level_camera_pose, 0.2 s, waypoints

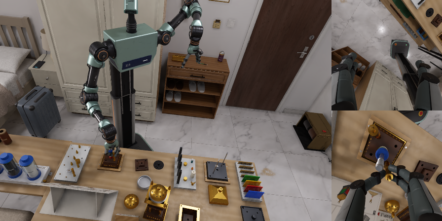R -240 1247 897, 3 100 1, 90 -3 44, 4, tips 0 -10 145, 12 11 146, -12 11 147. L 251 796 1385, 0 100 0, -81 0 -59, 126, tips 0 75 145, 12 -74 147, -12 -74 147. Base. Camera 1377, 6 67 74, 100 -9 0
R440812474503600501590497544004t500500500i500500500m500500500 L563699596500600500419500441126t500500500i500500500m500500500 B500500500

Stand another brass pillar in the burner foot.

R440813474503600501590496544000t500510496i500492497m500492497
